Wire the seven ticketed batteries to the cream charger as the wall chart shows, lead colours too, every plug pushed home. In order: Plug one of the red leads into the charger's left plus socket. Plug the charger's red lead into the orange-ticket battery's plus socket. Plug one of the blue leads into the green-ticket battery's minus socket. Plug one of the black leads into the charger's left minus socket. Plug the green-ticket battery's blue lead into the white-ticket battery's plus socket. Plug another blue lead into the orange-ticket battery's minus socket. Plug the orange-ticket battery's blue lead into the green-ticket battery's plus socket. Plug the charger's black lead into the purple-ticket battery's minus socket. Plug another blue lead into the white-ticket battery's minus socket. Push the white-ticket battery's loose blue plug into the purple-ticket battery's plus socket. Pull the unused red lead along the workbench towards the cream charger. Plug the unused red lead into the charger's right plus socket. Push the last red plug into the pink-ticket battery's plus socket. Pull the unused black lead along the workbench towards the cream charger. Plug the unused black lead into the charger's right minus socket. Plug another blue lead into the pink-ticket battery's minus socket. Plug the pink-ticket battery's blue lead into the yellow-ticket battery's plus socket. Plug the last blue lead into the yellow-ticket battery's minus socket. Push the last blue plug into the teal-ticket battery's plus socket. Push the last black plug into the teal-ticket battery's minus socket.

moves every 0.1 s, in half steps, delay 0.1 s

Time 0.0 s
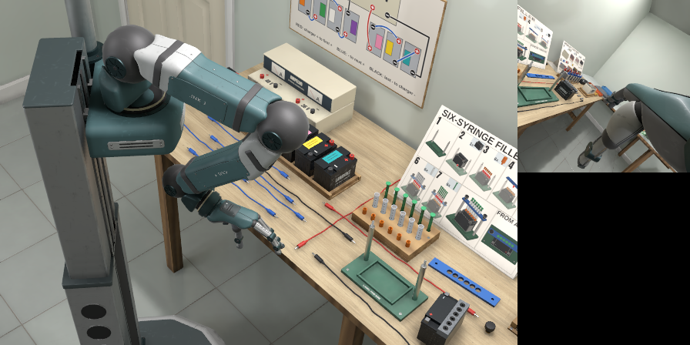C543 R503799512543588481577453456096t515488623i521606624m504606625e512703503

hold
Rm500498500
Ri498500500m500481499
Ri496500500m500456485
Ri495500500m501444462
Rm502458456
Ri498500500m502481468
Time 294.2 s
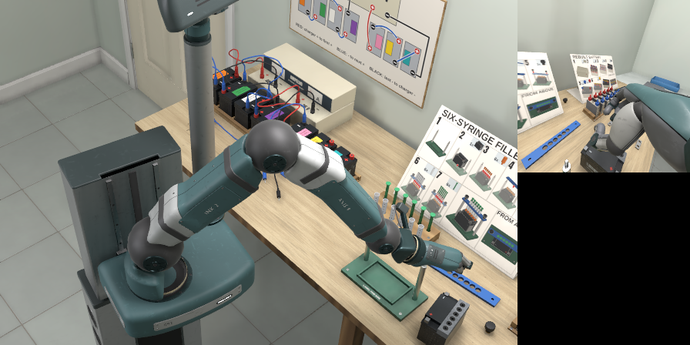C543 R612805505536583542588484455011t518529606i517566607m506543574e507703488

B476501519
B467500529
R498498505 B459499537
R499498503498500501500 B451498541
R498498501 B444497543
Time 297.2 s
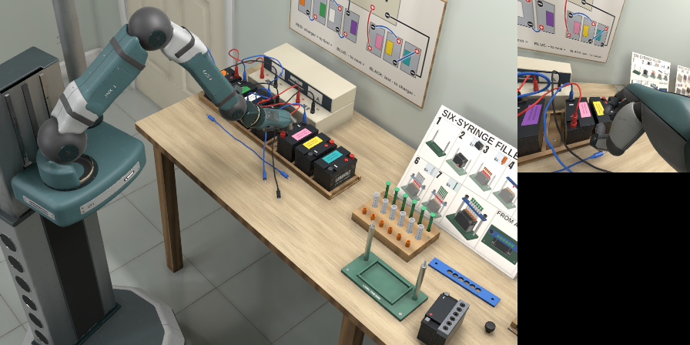C543 R518822641510590542599488502011t518529606i517566607m506543574e440707592

R464590455482492509500
R470588461486494507500
R479580470489494505500
R488564484491494504500
R497546495495496503500
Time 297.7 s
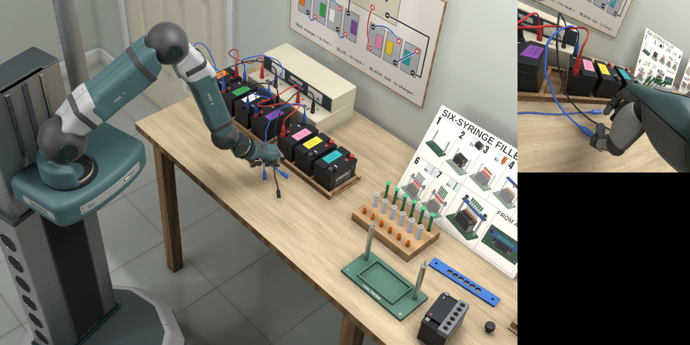C543 R509847629502596529599495509011t518529606i517566607m506543574e449717594

R499524498
hold
hold
hold
R503514514503500501500t500501500
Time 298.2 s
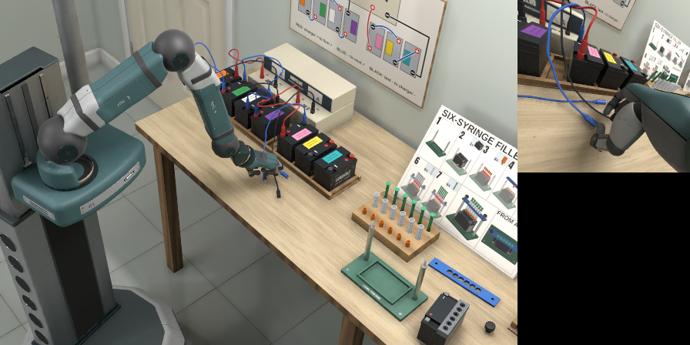C543 R508853629501596526599496511011t518529606i517566607m506543574e452722595

R503526530t500502500i500498500m500500499
R502532526503498501500m500501500
R500530513502500499500
R500518504t500503500i501496500m500500501
Rt500503500i501496500
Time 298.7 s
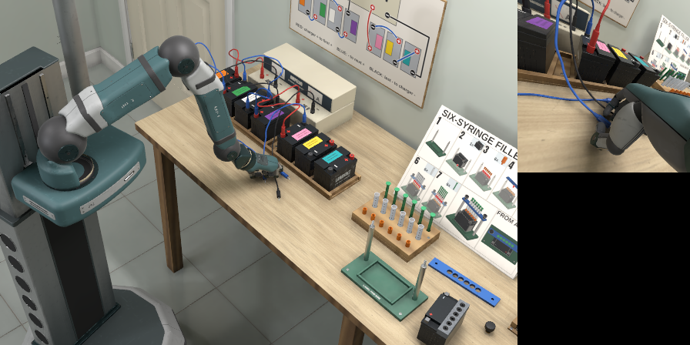C543 R509860634500596528599497512009t518530606i518564607m506544574e454728598

Rt500503500i501496500
Rt500503500i500496500
Ri500496500
Rt500502500i500496500
Rt500498500i500499500
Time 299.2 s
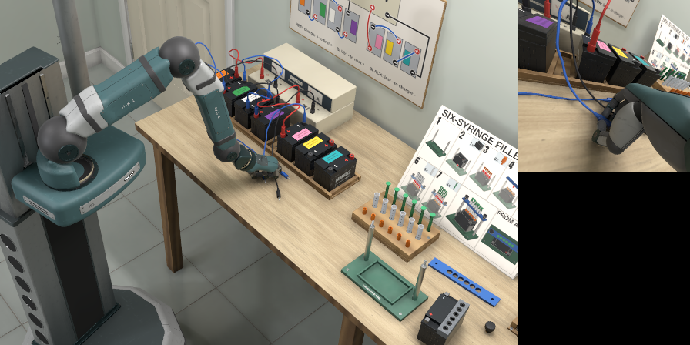C543 R509860634500596529599496512002t518534606i518558608m506543574e454729599

Rt500501499i500498499m500500499
Rt501503497i501497497m500500497
Rt501505497i501496497
Rt500505498i501495498m500500497
Rm500500497
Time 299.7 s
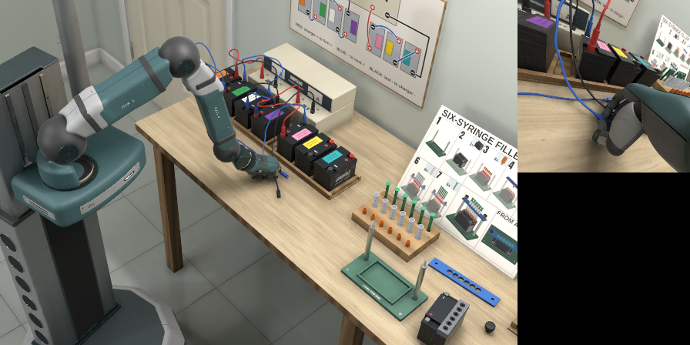C543 R509860634500596529599496512000t518535605i519557607m506543572e454729599

Rm500500497
Rt501505498i501495498m500500497
Rt501506498m500500497
R499500498498498501500
R500500500490490498500m500500497
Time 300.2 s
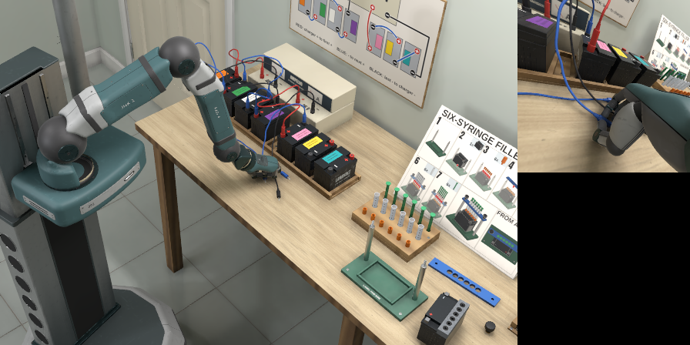C543 R509860634500596528599497512000t518535606i519556607m507544567e454729599

R501500502482478495500
R501502502472466494500m500500497
R501502502466458490500
R499500503463450485500
R499502503461444479500m500501499
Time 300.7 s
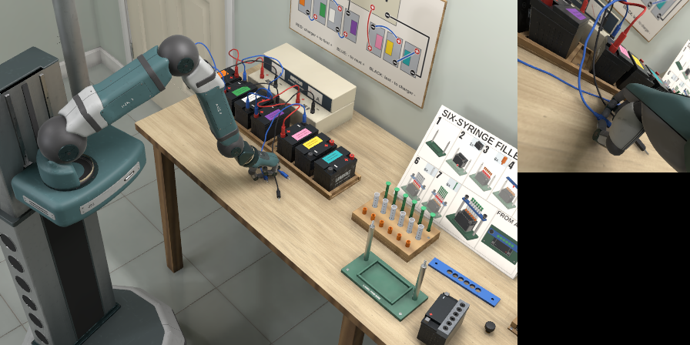C543 R509861633502600506591496541000t518535606i519557608m507544564e453728599

R499502503460440473500
R498504501462440468500
R496504502466444463500
R496504500469450460500
R497504499474456457500
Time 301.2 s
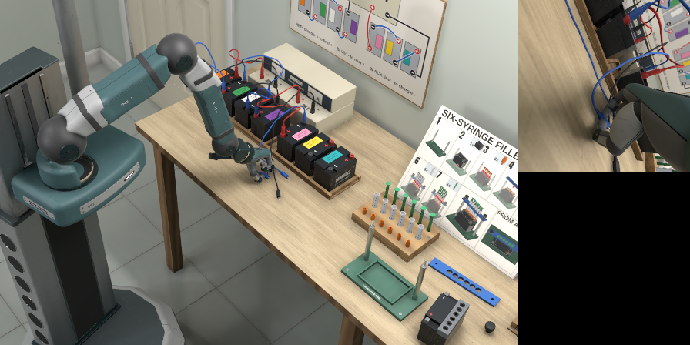C543 R510860633536591481555496584000t518535606i519557607m507545563e452729602

R497506499480464459500
R497506499483472461500
R496506497487478464500
R498506496490484471500
R499506498493490477500
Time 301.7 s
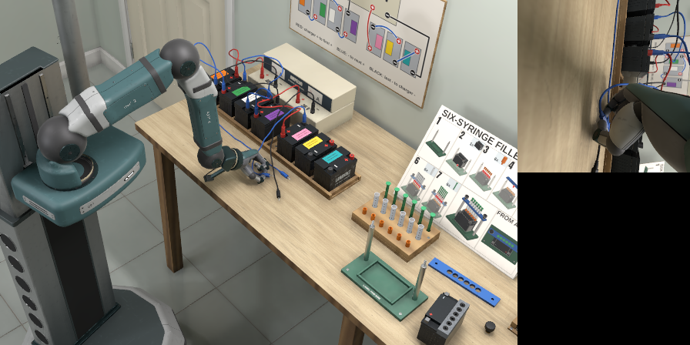C543 R511859633571568482527496596001t518536606i519557608m507545563e453734605

R499506498496494487500
hold
R499504498
hold
Rt501506498i501492496
Rt502512494i502487492m500500501
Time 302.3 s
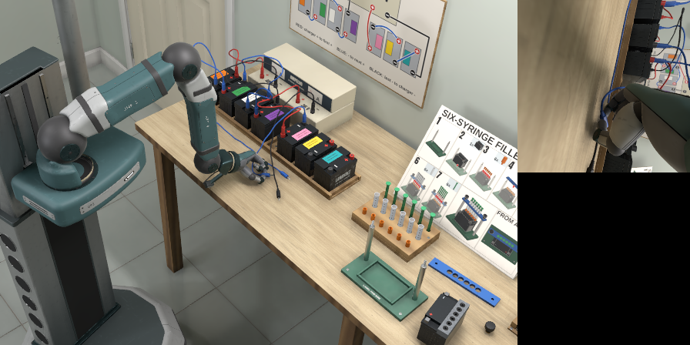C543 R511859633577561484523497597001t518535606i519558608m507545563e454737606

R499500498503502501500t502516491i503483489
R499480498508504503500
R502456499514510506500t502516491
R512432501529518513500m500500499
R522420505543528519500
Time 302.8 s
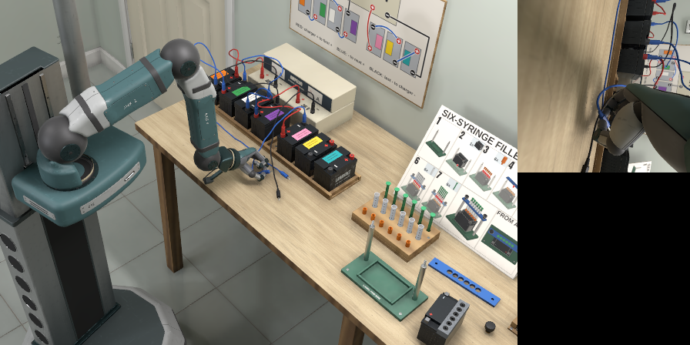C543 R511855633575564484527492596000t518536605i519556607m507545564e453733605

R533416508550532520500
R538416510551532522500
R544416512553532521500
R544416512553530521500
R546416511553530521500
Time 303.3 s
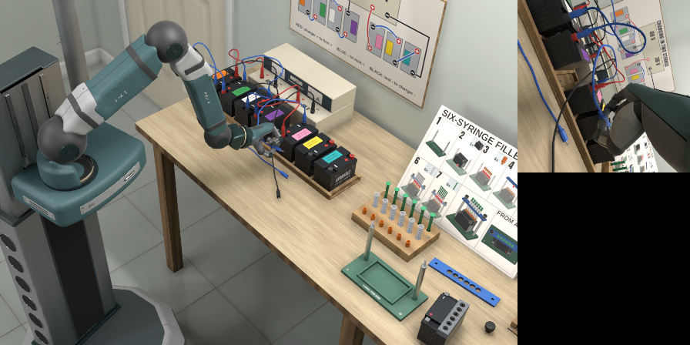C543 R519833636558582499556461573000t517536605i519556607m507545563e447717598

R546416511554530518500
R546420511554528518500
R546422513554528520500
R548428512554526520500
R547434510555526517500
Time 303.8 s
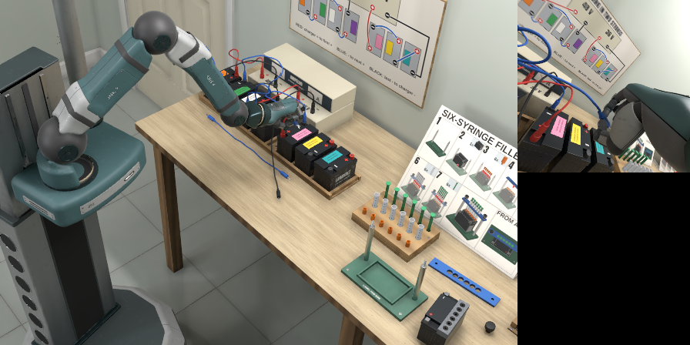C543 R531810641544585529580448530000t517536605i519556607m507545563e442708592

R546442508555526517500
R547450510556524519500
R547466510558524518500
R549488509558522518500
R551528508555520517500
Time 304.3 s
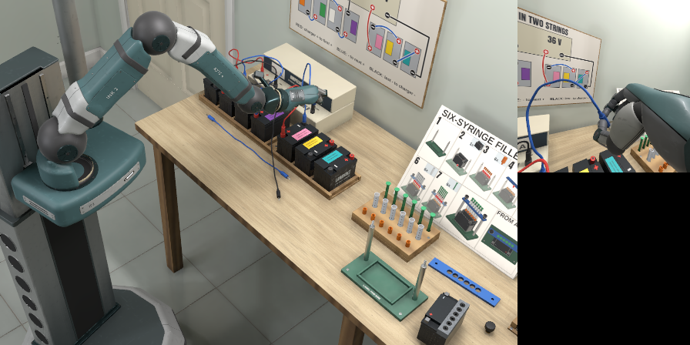C543 R544795646539569561591462484000t517536605i519556607m507545563e443708590

R550568507553520516500
R546594504545516514500
R539604503533512508500
R529594504520506504500t504516492
R519580502
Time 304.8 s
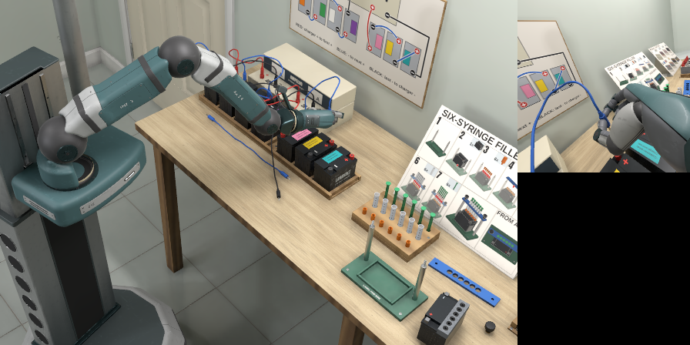C543 R557812650542543580590489458000t517536605i519556607m507545563e456729595

R512562501502502499500
R509548500
R504526500500500500500
hold
R499500498
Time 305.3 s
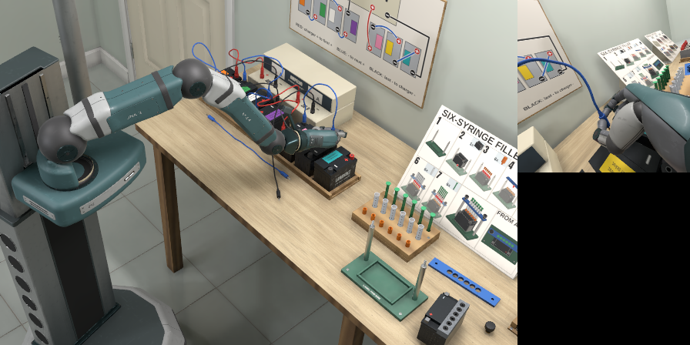C543 R561827651543540581590491457000t518536605i519556607m507545563e461743597

hold
hold
hold
hold
hold
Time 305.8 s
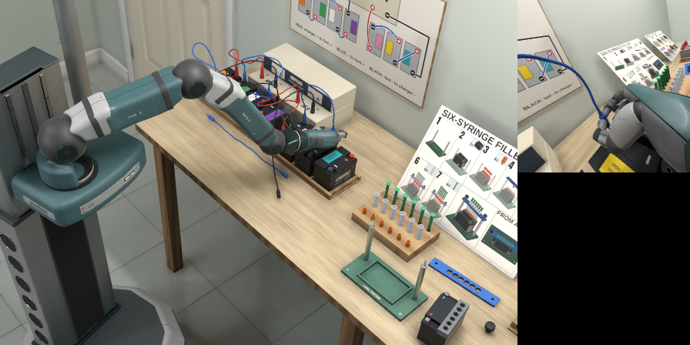C543 R561827651543540581590491457000t518536605i519556607m507545563e461744597

hold
R497506499505502506500
R497512499510504511500
R497510499508502507500
R499506498
R499506498
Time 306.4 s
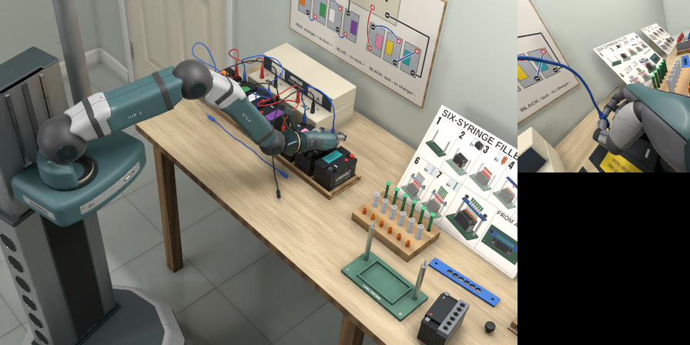C543 R560829651542538582589498455000t518536605i519556607m507545563e461744597

R500506500500500500500
R500506500
R500506500
R499504498
hold
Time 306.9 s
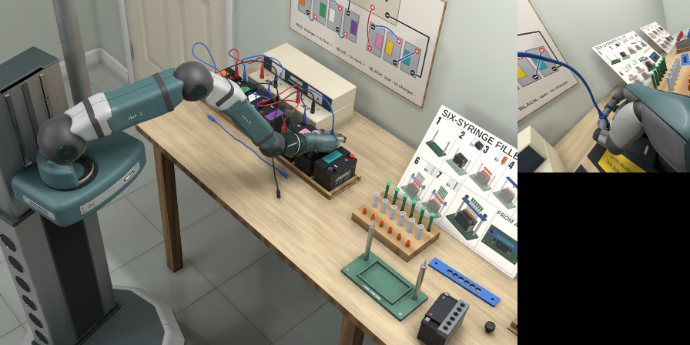C543 R560831651542538582589498455000t518536605i519557608m507545563e461746597

hold
hold
R500506500495498498500
R498510501490496494500
R497512499491496491500
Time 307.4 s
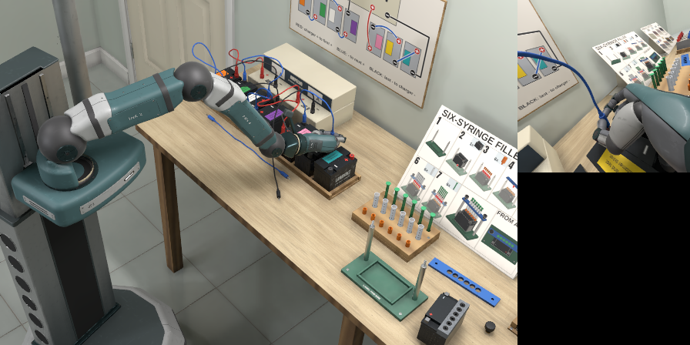C543 R560831651542539582589496455000t519536605i519557608m507545563e461746597

R497516499493498490500t502515493i503483488
R497518499495498489500
R496522497496498491500
R497526499496498496500
R496530500496500497500
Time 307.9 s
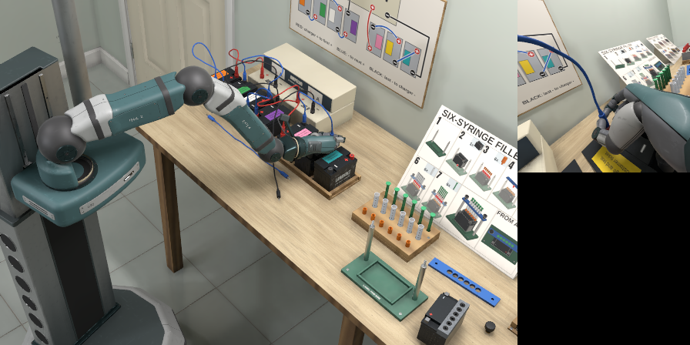C543 R560833651544540580590485458000t520536605i519557607m507545563e462750598

R495528498t499516491i503484490
R495522498
R495522498499500503500
hold
hold
R497510499t499508496i501491496
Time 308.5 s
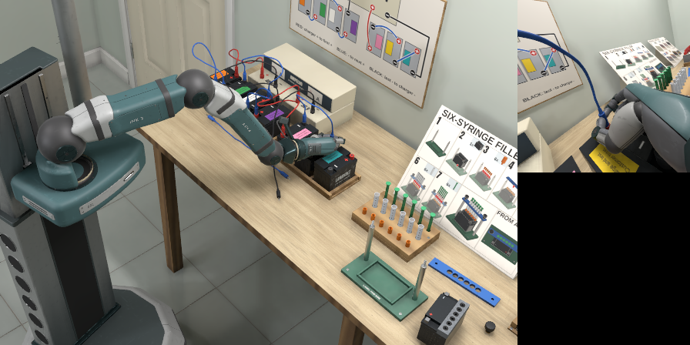C543 R560834651545540580589482459000t521537605i519557607m507545563e462752598

R499500498500500500500t500499500i500499500
R499498498t500498500i500502500
Rt501496502i500504500
Rt499494499i499507499m500499503
R498498496t497493499i499507499m500499506
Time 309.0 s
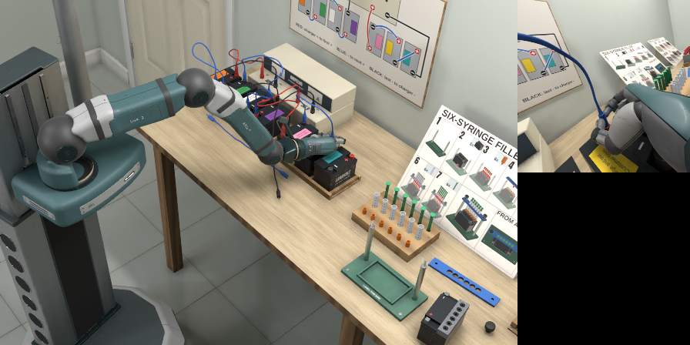C543 R560834651545540580589482459003t521535606i518560608m507545563e462751598

R488488481500502500500t497495501m500500507
R476478461500504500500t498498501i500501500m500500506
R460470437498506501500m500500506
R449472425492506502500
R438492433473502509500
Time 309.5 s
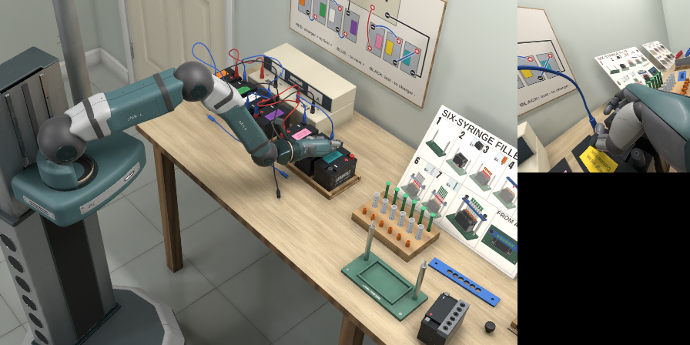C543 R555830642547540578588482456011t518528606i518566607m507544571e461742595

R430518448456494515500
R429534459447486519500
R430540466444482523500
R431542469444478523500
R433544468447474524500
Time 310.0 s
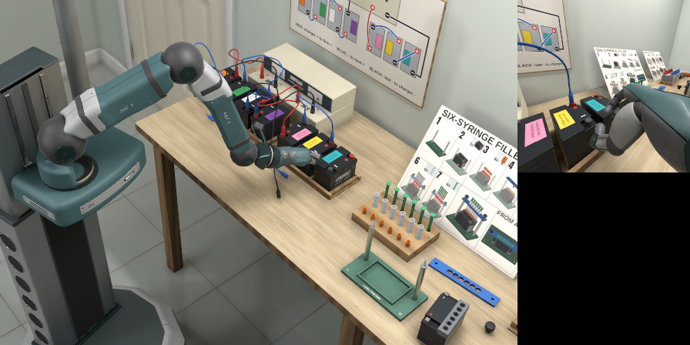C543 R537836627535573559593479471011t518528606i518566607m507543574e456725589

R437542471452472524500
R442538473457472521500
R456530479467476519500
R471520486478484513500
R485510492490492507500
